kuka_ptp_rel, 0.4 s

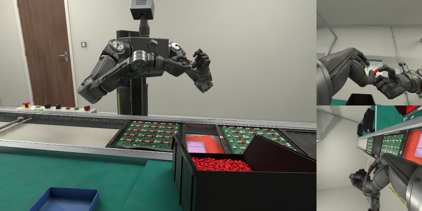R joints 35 42 -21 110 97 -46 95, 538 -102 324, -2 96 28, 81 18 -55, 3, tips 15 26 90, 15 47 92, 5 36 59, -8 34 53, -18 33 47. L joints 43 21 -49 100 -154 -12 -121, 535 -81 327, 18 -98 0, -49 -9 -87, 9, tips 15 -24 91, 15 -54 91, 5 -37 62, -8 -34 56, -18 -33 50. Torso joints 659. Camera 1127 -702 364, -77 58 -27, 60 80 1

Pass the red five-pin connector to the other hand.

R: PTP_REL {A1 0.01, A2 -0.02, A3 0.00, A4 -0.05, A5 0.03, A6 -0.01, A7 -0.04}
R: GRIP(0.0)
L: PTP_REL {A1 3.31, A2 0.11, A3 -3.42, A4 -3.02, A5 1.37, A6 -3.20, A7 3.52}
L: GRIP(9.1)
